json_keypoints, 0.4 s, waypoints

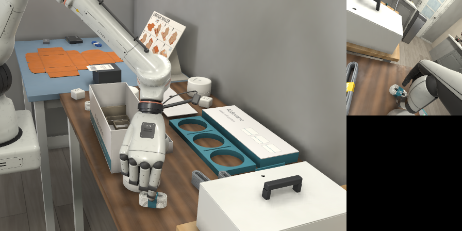R 438 -374 57, 6 13 -99, -47 -87 -14, 20, tips 21 37 177, 21 96 178, 9 62 105, -14 57 94, -30 56 84. Base. Camera 119 -1203 655, 37 84 -41, 92 -38 5
{"arm": {"points": [430.5, -389.4, 175.8, 447.0, -356.3, 59.9, 428.2, -391.5, 54.2], "thumb": [21.2, 37.3, 176.9], "index": [21.3, 96.1, 178.4], "middle": [9.1, 61.6, 105.4], "ring": [-13.8, 57.3, 94.2], "little": [-30.1, 55.8, 84.1]}, "base": [0.0, 0.0, 0.000]}

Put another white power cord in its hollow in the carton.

{"arm": {"points": [430.2, -388.8, 152.0, 447.0, -356.2, 36.0, 428.4, -391.1, 30.4], "thumb": [21.9, 37.0, 176.9], "index": [21.0, 95.5, 178.3], "middle": [8.9, 61.2, 105.1], "ring": [-13.8, 57.3, 94.1], "little": [-29.8, 56.0, 83.6]}, "base": [-0.1, 0.0, 0.000]}
